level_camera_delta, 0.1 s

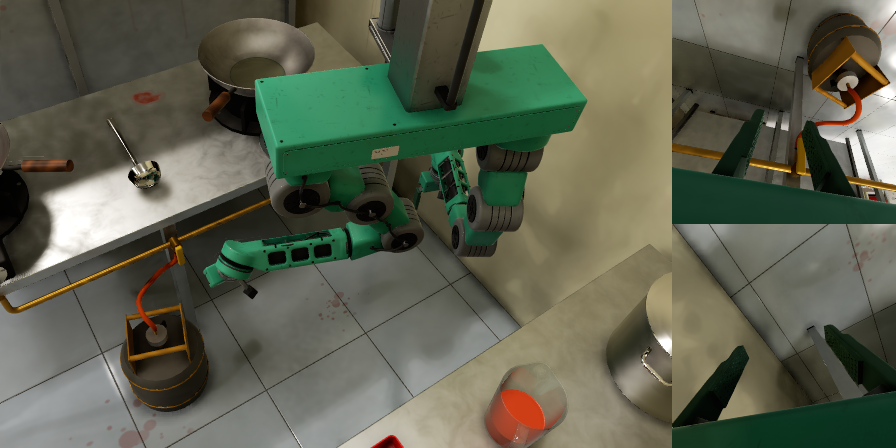R 424 1500 1290, 0 100 0, -96 0 -28, 104. L -208 1342 869, -26 88 39, -83 0 -55, 50. Base. Camera 1886, 5 78 62, 100 -7 0

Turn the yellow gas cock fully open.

done
